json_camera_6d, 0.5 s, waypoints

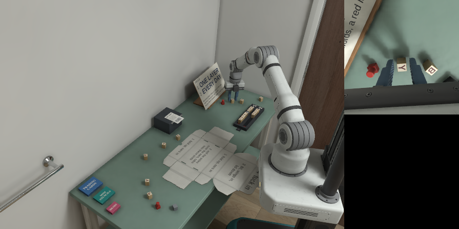R 372 -98 1993, -1 81 58, 99 -6 9, 30. Base. Camera 1123, 1 -81 -59
{"arm": {"position": [0.372, -0.098, 1.993], "rotation": [-0.108, -0.582, 0.806, 0.994, -0.058, 0.091], "gripper": 0.030}, "base": [0.000, 0.000, 0.000]}

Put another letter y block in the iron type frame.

{"arm": {"position": [0.372, -0.098, 1.993], "rotation": [-0.108, -0.583, 0.806, 0.994, -0.058, 0.091], "gripper": 0.000}, "base": [0.000, 0.000, 0.000]}
